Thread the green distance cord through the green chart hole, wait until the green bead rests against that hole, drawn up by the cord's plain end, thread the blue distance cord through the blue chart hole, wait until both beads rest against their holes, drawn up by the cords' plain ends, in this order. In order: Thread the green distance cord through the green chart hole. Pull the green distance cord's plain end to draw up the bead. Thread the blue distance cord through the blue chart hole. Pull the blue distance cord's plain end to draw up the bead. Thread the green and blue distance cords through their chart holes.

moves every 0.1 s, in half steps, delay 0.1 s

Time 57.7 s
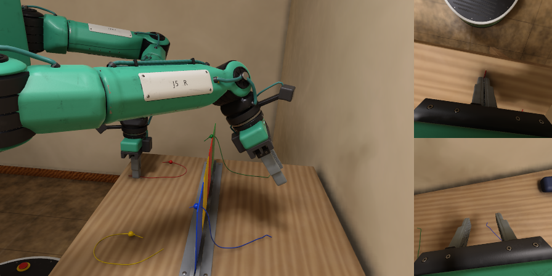C522 R541574392556583495491500400050e437524337 L454613454500600500520500598000e452530542

L505496518501560499500
L506498517501560499500
L509498517500562500500
L512498517500562500500
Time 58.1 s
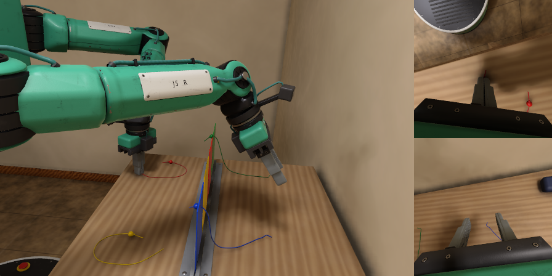C522 R541574392556583495491500400050e437524337 L455613458500600500562500579000e451527545

L512500517500560500500e497484509
L510500515500560500500e499480507
L509500514500556500500
L506498508501536499500
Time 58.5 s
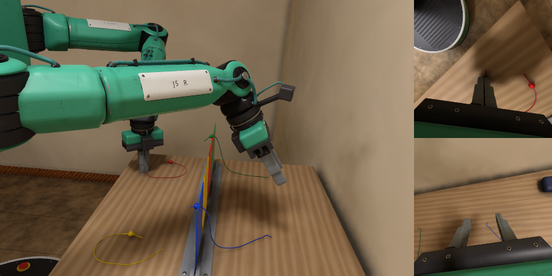C522 R541574392556583495491500400050e437524337 L458613461500600500590500543000e450524547

L500498503500514500516
hold
hold
hold
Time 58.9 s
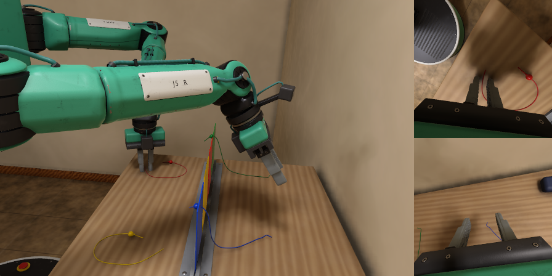C522 R541574392556583495491500400050e437524337 L459613462499600500594501533016e450524548

hold
hold
hold
hold
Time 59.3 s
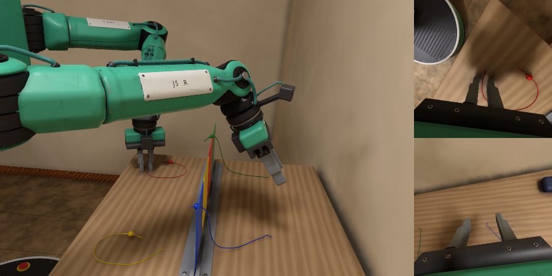C522 R541574392556583495491500400050e437524337 L459613462499600500594501533016e450524548

hold
L496500499
hold
hold
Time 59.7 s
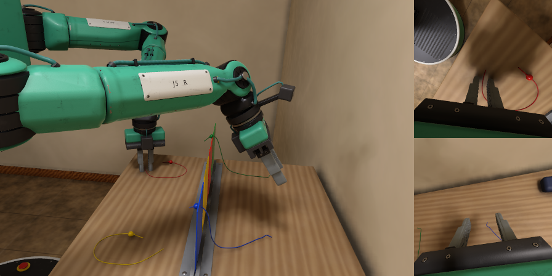C522 R541574392556583495491500400050e437524337 L458613462499600500594501533016e450524548

L499498499
L499494499501500499514
L499466499
L499434501500500500529
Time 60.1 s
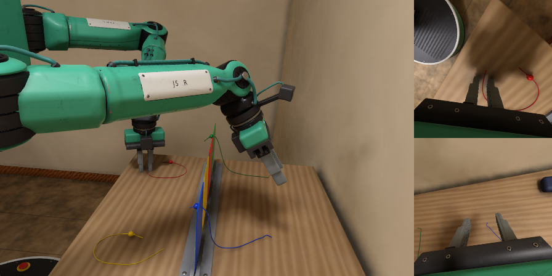C522 R541574392556583495491500400050e437524337 L458612462500600500594500533030e450522548

L500412508
L502402516e483450523
L502398518e481444526
R499498499 L502396521
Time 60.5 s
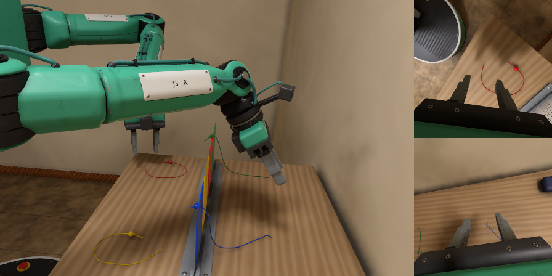C522 R541575393556583495492500400050e437524337 L459593464500600500594500533050e446512554

L503394523
L500400523
L500434514
hold
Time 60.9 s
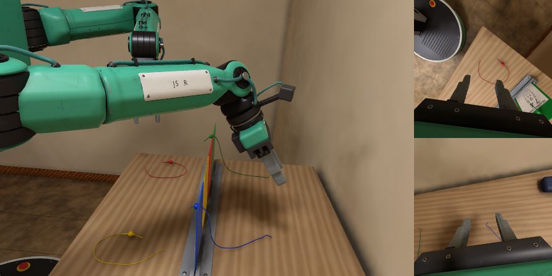C522 R541574393556583495491500400050e437524337 L460572469500600500594500533050e440504559

hold
L499500499
hold
hold
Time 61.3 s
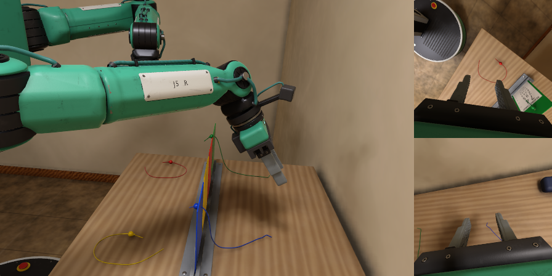C522 R542575392556583495491500400050e437524337 L460571470499600500594500533050e440504559

hold
hold
hold
hold
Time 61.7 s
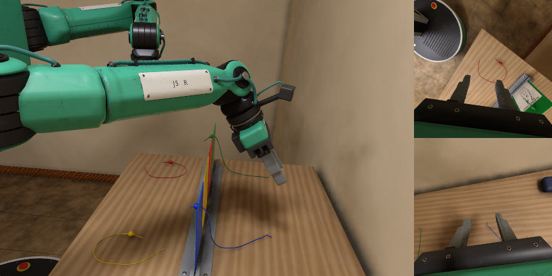C522 R541574393556583495491500400050e437524337 L460571470500600500594500533050e440504559

hold
hold
hold
hold
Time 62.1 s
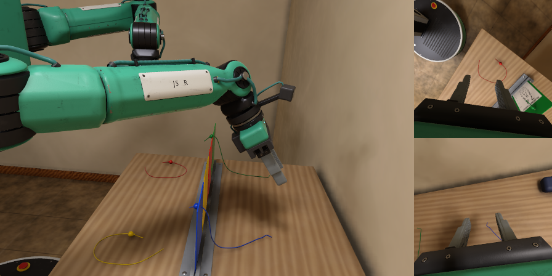C522 R541574393556583495491500400050e437524337 L460571470500600500594500533050e440504559

hold
hold
hold
hold
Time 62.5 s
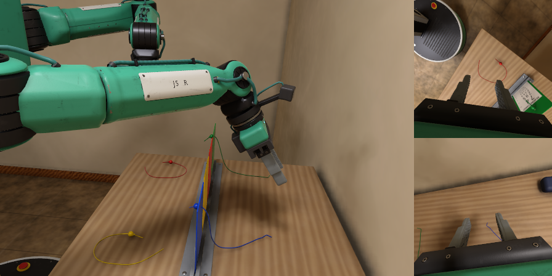C522 R541574393556583495491500400050e437524337 L460571470500600500594500533050e440504559

hold
hold
hold
hold
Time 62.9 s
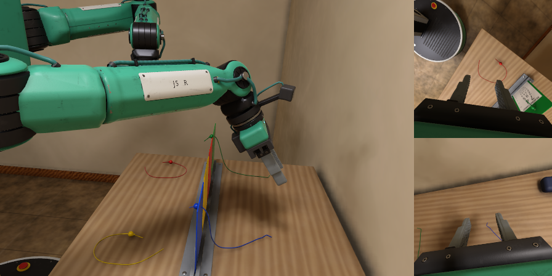C522 R541574393556583495491500400050e437524337 L460571470500600500594500533050e440504559

hold
hold
hold
hold
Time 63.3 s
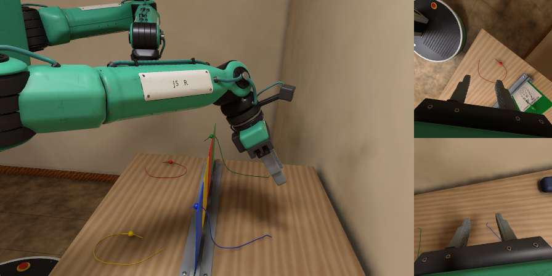C522 R541574393556583495491500400050e437524337 L460571470500600500594500533050e440504559

hold
hold
hold
hold
